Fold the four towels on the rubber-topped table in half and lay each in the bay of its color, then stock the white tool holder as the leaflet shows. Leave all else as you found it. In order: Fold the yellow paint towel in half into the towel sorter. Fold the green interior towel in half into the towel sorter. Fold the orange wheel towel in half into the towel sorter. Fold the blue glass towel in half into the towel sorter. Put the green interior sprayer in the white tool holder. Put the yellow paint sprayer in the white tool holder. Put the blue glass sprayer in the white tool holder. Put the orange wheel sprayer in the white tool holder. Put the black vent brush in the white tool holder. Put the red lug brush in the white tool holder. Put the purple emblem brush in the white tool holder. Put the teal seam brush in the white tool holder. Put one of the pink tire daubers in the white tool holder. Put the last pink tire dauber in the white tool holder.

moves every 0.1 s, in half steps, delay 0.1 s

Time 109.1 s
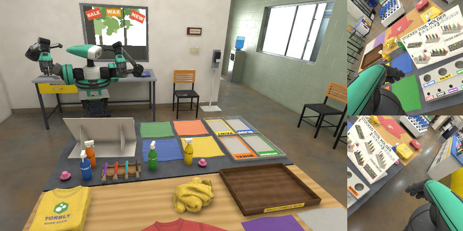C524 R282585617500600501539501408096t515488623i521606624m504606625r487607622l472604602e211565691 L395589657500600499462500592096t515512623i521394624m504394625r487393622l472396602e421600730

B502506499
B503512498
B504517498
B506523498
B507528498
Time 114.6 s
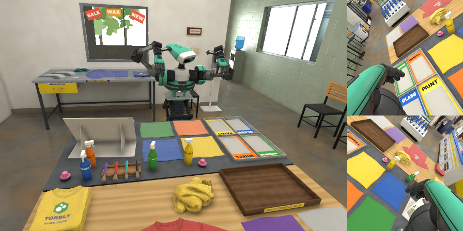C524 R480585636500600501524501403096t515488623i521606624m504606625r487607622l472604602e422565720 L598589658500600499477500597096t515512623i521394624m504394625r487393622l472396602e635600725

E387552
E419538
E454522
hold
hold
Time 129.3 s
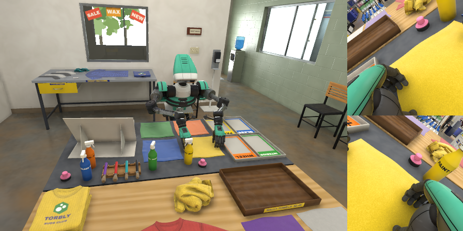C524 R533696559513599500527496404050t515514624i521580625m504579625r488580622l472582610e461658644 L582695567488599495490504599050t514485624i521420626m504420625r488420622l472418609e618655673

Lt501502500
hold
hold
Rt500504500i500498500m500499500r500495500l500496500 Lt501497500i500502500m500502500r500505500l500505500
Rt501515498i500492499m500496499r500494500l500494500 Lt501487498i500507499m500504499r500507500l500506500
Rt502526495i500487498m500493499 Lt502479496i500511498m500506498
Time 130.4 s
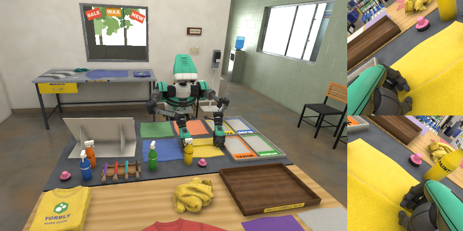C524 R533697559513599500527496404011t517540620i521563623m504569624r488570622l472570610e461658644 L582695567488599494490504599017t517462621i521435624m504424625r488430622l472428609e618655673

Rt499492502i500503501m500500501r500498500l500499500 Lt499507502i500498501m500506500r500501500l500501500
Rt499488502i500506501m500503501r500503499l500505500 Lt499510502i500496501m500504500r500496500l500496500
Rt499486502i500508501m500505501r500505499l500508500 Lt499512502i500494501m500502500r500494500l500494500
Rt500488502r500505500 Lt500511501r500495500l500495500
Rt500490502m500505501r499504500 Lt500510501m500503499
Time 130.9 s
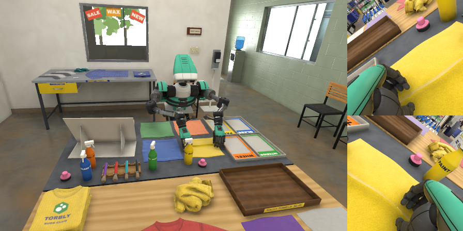C524 R533697559513599500527496404028t515527623i521571625m504570625r488571621l472574610e461658644 L582695567488599494490505599032t515473624i521429626m504424626r488428622l472426609e618655673

Rt500491501m499505501 Lt500509501m500504499
Rt499491501i500501500r500501500 Lt500508501
Rt499493501i500499500m499502501r500498500l500498500 Lt500503501i500502500m500502500r500503500l500503500
Rt500498500i500499500m500501500l500499500 Lt500493499i500506499m500503499r500505500l500505500
Rt500507499i500496500m500498500r500494500l500494500 Lt501485497i500509498m500505499
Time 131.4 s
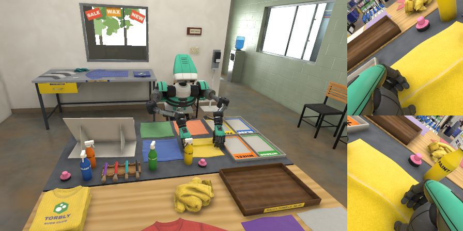C524 R533697559513599500527496404035t515522624i521572625m504573625r487573621l472574610e461658644 L582695567488599494490504599035t515476624i521429626m504424625r488428622l472426609e618655673

Rt501514497i500493499m500496499 Lt501480495i500510498m500507499r500503500l500503500
Rt501517496i500492498 Lt501486496r500502500l500502500
Rt502523493i500489497m501492498r500497500l500498500 Lt501490497i500506499m500508499r500503500l500503500
Rt501515495m501492498r500497500l500497500 Lt500499500i500502500r500504500l500504500
Rt501513495i500492498m500491498r500496500l500497500 Lt500497500i500503499m500508499
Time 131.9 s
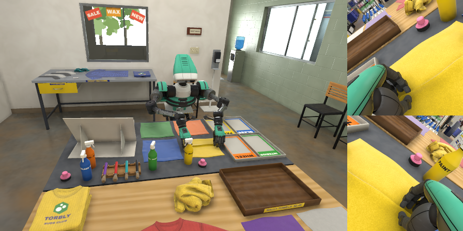C524 R533697559513599500527496404007t517543619i521561623m504568624r487567622l472569610e461658644 L582695567488599494490504599010t516458620i521440624m504427625r488434622l472432609e618655673

R500502500t500507498i500494499r500496500l501496500 Lt500498500r500503500l501503500
Rt501510496i499492498m500495499r500496500 Lt501490496i500507498m500509498
Rt500508497i499493498m500497500r500495500l500497500 Lr500502500l500502500
Rt500508497l500497500 L500506502t501488495i499509497m500508498r500503500l500502500
Rm500499501r500495499 Lt502482492i499513496m500509498
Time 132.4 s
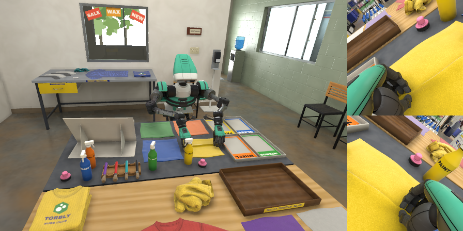C524 R533697559513599500527496404001t517543620i520560624m504560623r487563622l472563610e461658644 L582695567488599495490504599005t517457620i521441624m504432624r488437622l472436609e618655673

R500504500t501511496i500491498m500498500l500498500 Lt502477488i499515494m500510497l500502500
Rt502520490i500485495m500495499 Lt503473485i499519493m501511497r500503499
Rt503525487i500482494m500494498r500496500l500498500 Lt504472484i499520492m501509498r500504499l500503500
Rt503527485i499481493m500493498r501495500 Lt504472483i500521491m500507498r500505499
Rt503528484i499480492l500498500 Lt505471483i501523491m500508498r500505500l500503500
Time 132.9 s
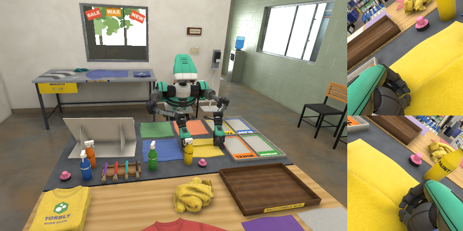C524 R533697559513599499527496404000t517545620i522560624m504557623r487561623l472560610e461658644 L582695567488599495490504599000t515455621i518440624m504440623r488439622l472439609e618655673

R500506500t504530482i499478491m501492497r500494499l500497500 Lt505471482m500508497
Lt504470482r500504500l500502500
Rt503529482i493479491m501491496r501491496l500497499 L500508500t502469481i494523490m501509497r500505499l500502500
Rt503530482i489483493m500490496 Ll500502500
Ri491481492r501493497l500498500 Li493523490m501509497r501508497l500502500
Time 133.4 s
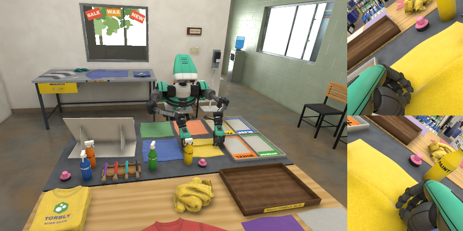C524 R533697559513599499527496404000t516548620i526557625m504556624r488554621l472556609e461658644 L582695567488599495490504599000t517452620i525442625m504442623r487442623l472443609e618655673

Ri496478490 Lt504471482i495524489
Rt507529482i500475489m502489496l500498500
Rm502488495 Li496525488m500510496r500502499l500501500
Rm502488495 L502508500
Ri498475488 Lt506471482
Rt507530481m502487495
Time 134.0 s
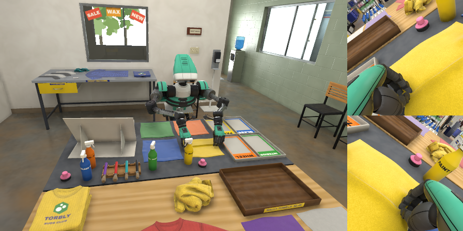C524 R533697559513599499527496404000t514549620i521558626m503557625r488550619l472553609e461658644 L582695567488599495490504599000t515451620i523442626m503441624r488450619l472445609e618655673

Li496526488l500501500
Ri496475488m502487494l500499500 Lm501511496
R500506498 L502506500
R500504498 L502504500t506471481
R502498499 L502500499i497527487
R502492499 L502494499
R500486498t505530480 L502486499502498499500m501511495
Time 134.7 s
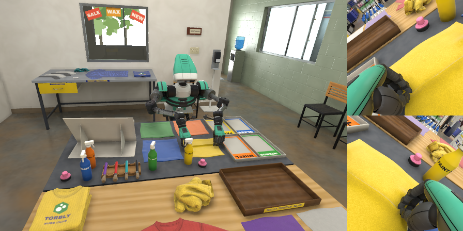C524 R533696559513599500527496404000t516549621i523558626m504557625r488550619l472553609e461658644 L582695567488599495490504599000t515451620i522442626m503442624r488450619l472446609e618655673

R500480500 L502480500t506470481
R500476502500498500500 L502478500
R500476502 L502478500
R498476500 L500478500
R498476500 L500476500
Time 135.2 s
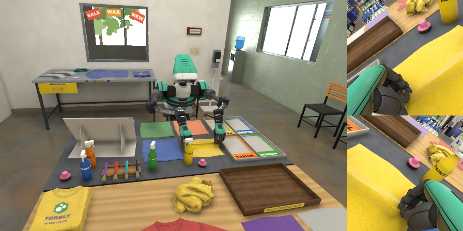C524 R533691559513599500528497404000t516549621i523558626m504557625r488550619l472553609e462656643 L582690567488599496489503599000t514451620i522441626m503442624r488450619l472446609e617653673

R500472500 L501472502
R500468502 L501468502
R500466502 L501466502
R499464504 L500464502
R499462504e500476498 L500462502
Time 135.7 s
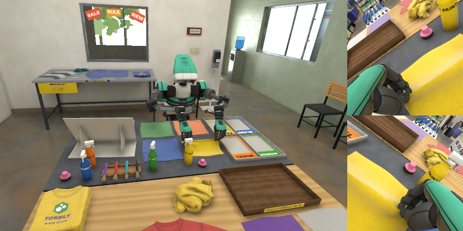C524 R533684559513599500528496404000t516549621i523558626m504557625r488550619l472552609e462653643 L583682567488599496489503599000t514451620i522441626m503442624r488450619l472446609e617650672

R500462502 L500462502
R497462503 L499462504
R499464504 L499464504
R499464504 L499462504
R499464504 L499464504e498478500
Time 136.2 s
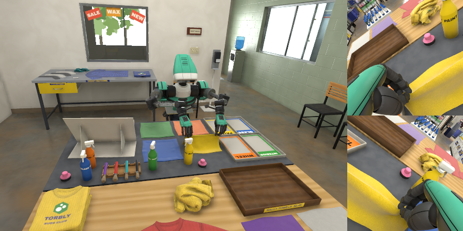C524 R533674560513599500528496404000t516549621i523558626m504557625r488550619l472552609e462648643 L582672568488599496489503599000t514451620i522441626m503442624r488450619l472446609e616646672

R499468504 L499468504e498478500
R499470506 L499470504
R498474508 L498474508
R498474510 L498474510
R497474514 L497476514
